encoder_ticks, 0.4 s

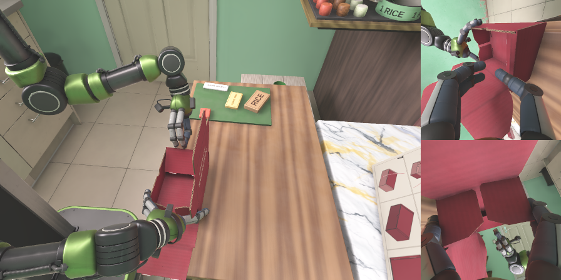R joints -13 -5 93 36 -45 -155, 469 30 46, -8 78 -61, -98 6 21, 126, tips 0 -94 133, 12 66 147, -12 71 147. L joints 18 0 103 21 -95 -110, 479 186 117, 9 -85 -52, 25 53 -81, 16, tips 0 16 143, 12 -17 145, -12 -17 145. Torso joints 605. Base. Camera 599 -277 663, -5 66 -75, 100 7 -1
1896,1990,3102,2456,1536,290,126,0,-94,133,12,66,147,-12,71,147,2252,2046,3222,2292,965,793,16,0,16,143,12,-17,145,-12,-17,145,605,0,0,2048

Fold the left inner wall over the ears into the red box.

1896,1991,3100,2457,1538,288,126,0,-86,137,12,60,148,-12,63,149,2105,1949,3338,1971,1116,946,24,0,21,146,12,-20,147,-12,-20,147,605,0,0,2048
